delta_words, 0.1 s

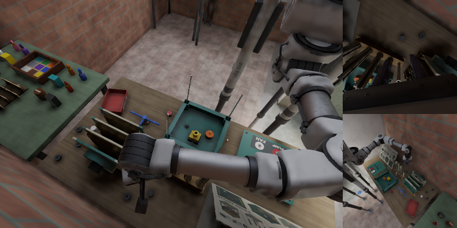R -52 539 115, 1 100 1, -97 1 -25, 44. Base. Camera 748, 3 84 54, 100 -3 0

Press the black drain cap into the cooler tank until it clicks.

R left 8 down 44 near 14 ccw 10 B500500500
